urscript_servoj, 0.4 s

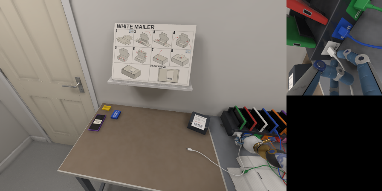R joints 85 65 56 100 -21 0 134, 597 -344 43, 82 0 -58, -58 0 -82, 24, tips 0 28 103, 14 8 147, -14 8 146. Torso joints 530. Base. Camera 26 165 719, 79 13 -60, 17 -99 0
servoj([1.4751, 1.1351, 0.9696, 1.7439, -0.3620, 0.0006, 2.3431])
rq_move(212)
set_thumb([0.000, 0.028, 0.103])
set_index([0.014, 0.008, 0.147])
set_middle([-0.014, 0.008, 0.146])
set_torso([0.530])
set_base([0.000, 0.000, 0.0000])

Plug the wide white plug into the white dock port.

servoj([1.4742, 1.1354, 0.9702, 1.7415, -0.3620, 0.0026, 2.3429])
rq_move(227)
set_thumb([0.000, 0.028, 0.102])
set_index([0.006, 0.003, 0.146])
set_middle([-0.006, 0.003, 0.145])
